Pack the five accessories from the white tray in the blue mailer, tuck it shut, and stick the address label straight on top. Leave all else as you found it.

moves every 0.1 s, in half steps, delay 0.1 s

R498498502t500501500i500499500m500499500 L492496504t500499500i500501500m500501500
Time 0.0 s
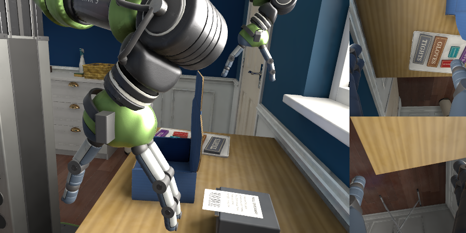C516 R487553323500600500597500478126t500425646i512574647m488574647e440472373 L563520456500600500403500522126t500575645i512426647m488426647e504434483

R504494506498498492500t500509500i500491500m500491500 L497508516498500498500t500491500i500509500m500509500
R515490513493496482500t500512500i500488500m500488500 L504526534498498494500t500488500i500512500m500512500
R529482525495494474500t500511499i500489499m500489499 L509550558495496488500t500489500i500511500m500511500
R542476534499494472500t500510499i500490499m500490499 L512570580495496484500t500489500i500511500m500511500
R550468540501494470500t500511500i500489500m500489500 L508582596495494482500t500489500i500511500m500511500
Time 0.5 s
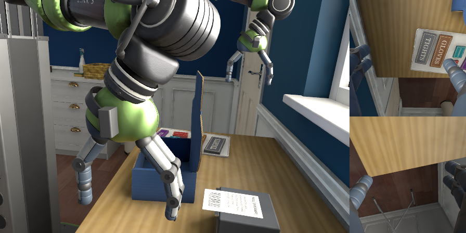C516 R493550327514599498597486481099t500441645i512557646m488557646e436476378 L565530465506600498402506520099t500559646i512442647m488442647e502441488

R552464544498492466500t500512500i500488500m500488500 L505584604497496484500t500489500i500511500m500511500
R552460546498490464500t500512500i500488500m500488500 L495584606497496486500t500489500i500511500m500511500
R550458546498490462500t500512500i500488500m500488500 L487582607497496486500t500489500i500511500m500511500
R548452548498490460500t500512500i500488500m500488500 L477582607499496488500t500497500i500502500m500502500
R546450550496488460500t500512500i500489500m500489500 L469578608500496490500t500487498i500510499m500510499
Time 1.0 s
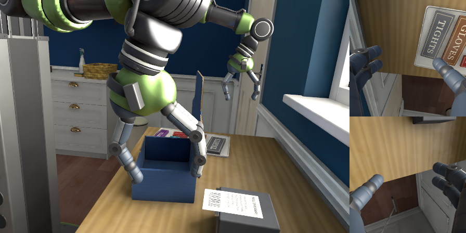C516 R504542335537593499592463487066t500458646i512541647m488541647e429481385 L565546485515599496403515517072t500545646i512456647m488456647e494456500

R544446552496488460500t500508499i500494499m500494499 L459574606502498492500t500498500i500501500m500501500
R542444552498488460500t500503500i500497500m500497500 L449570604502498494500t500487498i500511499m500511499
R540442552498488460500t500507499i500494500m500494500 L439568601502498496500t500502500i500500501m500500501
R541440554498486460500t500516496i500488498m500488498 L430564599i500499500m500499500
R539438554498486462500t500504500i500497500m500497500 L422560594502498500500
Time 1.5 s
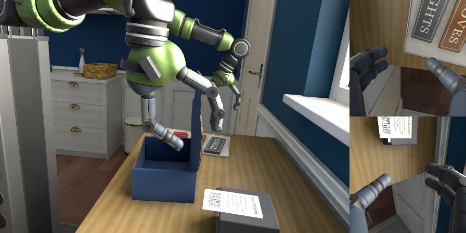C516 R514530346562578501578438496041t500472644i512530646m488530646e421485393 L555561507519598497403519516061t500539645i512461647m488461647e481469511

R537434554498488462500t500494502i500503501m500503501 L414556590502498502500
R535432554500488462500 L406552582502496504500
R533430557500488460500 L400550579502496506500
R531430557500488460500t500498500 L393546571502496508500
R531428557500490460500 L389540565502498510500
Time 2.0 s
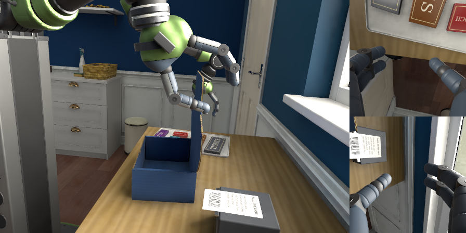C516 R522516358581558507558419502049t500466646i512532647m488532647e415487398 L535573525516599499402516514065t500541645i512459647m488459647e465479517

R529428555500490460500 L383536557503498512500
R526428553502490460500 L380530552501496512500
R522436545502492464500 L390524541501496512500
R518448537503494472500 L407518532501496512500
R511466524501496482500 L437510521
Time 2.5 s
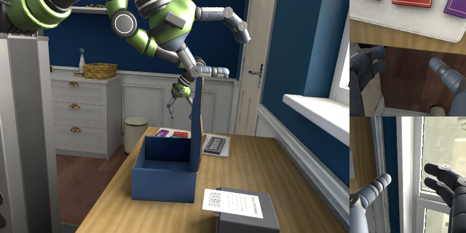C516 R528501369593535513535406504050t500466646i512532647m488532647e409488402 L512579536507600499401507512065t500541645i512459647m488459647e448485519

R505482512 L466506510
L486502503
hold
R498498500500500498500
hold
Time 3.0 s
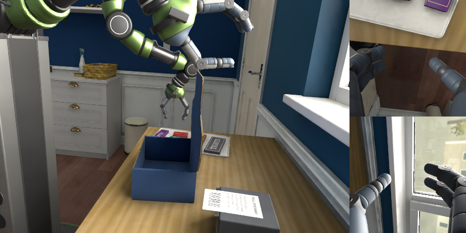C516 R529499370594531514531405505050t500466646i512532647m488532647e408488402 L508580537506600500401506511065t500541645i512459647m488459647e446486519

hold
hold
L498498500
R498500500
hold
R496498500
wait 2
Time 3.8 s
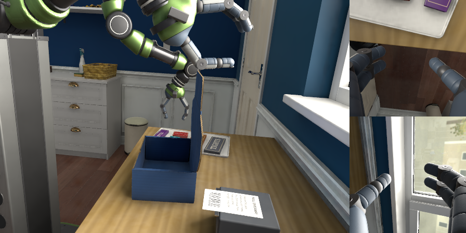C516 R529499370594531514530405505050t500466646i512532647m488532647e408488402 L508580537505600500401505511065t500541645i512459647m488459647e446486519

hold
hold
B504497495
B514489483
B527479469
B535472459
